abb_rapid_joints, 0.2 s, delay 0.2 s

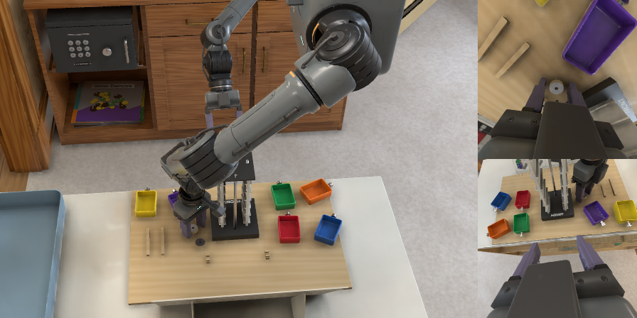R joints 1 54 -48 108 -46 -4 11, 244 -131 156, -5 71 -71, 100 7 0, 74. L joints 57 15 -120 75 -44 -21 99, 352 100 26, 1 0 -100, -77 -64 0, 44. Torso joints 677. Base. Camera 352 1223 1449, -8 -69 -72, -100 9 1
T_ROB_R: MoveAbsJ [1.4,53.8,-47.6,108.2,-45.5,-4.0,10.8], vmax, fine, tool0;
T_ROB_R: g_MoveTo 74.0;
T_ROB_L: MoveAbsJ [57.4,15.3,-120.3,75.1,-44.4,-21.5,99.5], vmax, fine, tool0;
T_ROB_L: g_MoveTo 44.1;
Set_torso [677.3];
Set_base [0.0,0.0,0.0];

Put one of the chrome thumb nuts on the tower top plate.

T_ROB_L: MoveAbsJ [57.4,15.2,-120.2,74.9,-44.5,-21.4,99.4], vmax, fine, tool0;
T_ROB_L: g_MoveTo 0.0;
Set_base [0.0,0.1,0.0];
